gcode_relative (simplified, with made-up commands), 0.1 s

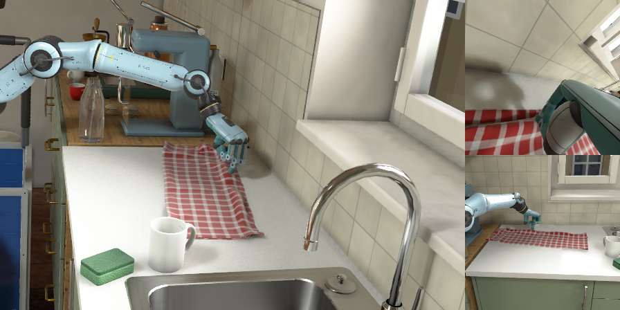R 580 840 36, 9 -1 -100, 67 74 5, 0, tips 25 52 96, 20 57 148, 7 52 88, -12 48 79, -26 46 71. Camera 2249 284 711, -89 30 -34, 28 95 11

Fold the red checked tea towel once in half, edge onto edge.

G91 G1 X-0.4 Y0.2 Z-4.2
